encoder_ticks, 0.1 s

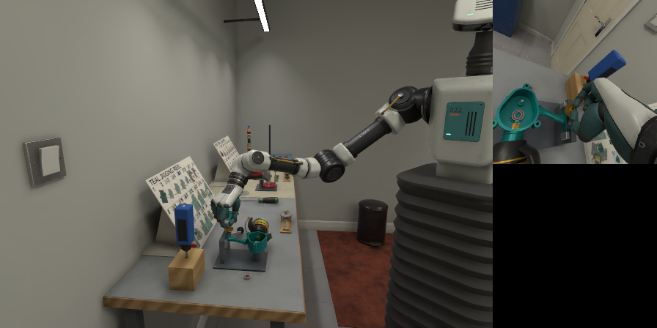R joints 34 33 69 54 -66 -36, 594 -437 911, 14 6 -99, 92 36 15, 0, tips 18 35 106, 19 56 109, 7 45 64, -10 42 57, -22 42 52. Torso joints 390. Base. Camera 1040 279 1300, -58 -79 -21, -80 60 -2
2434,2427,2828,2660,1294,1643,0,18,35,106,19,56,109,7,45,64,-10,42,57,-22,42,52,390,0,0,2048

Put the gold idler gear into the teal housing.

2405,2443,2868,2758,1261,1556,0,18,39,104,19,52,106,7,45,64,-10,43,57,-21,42,52,390,0,0,2048
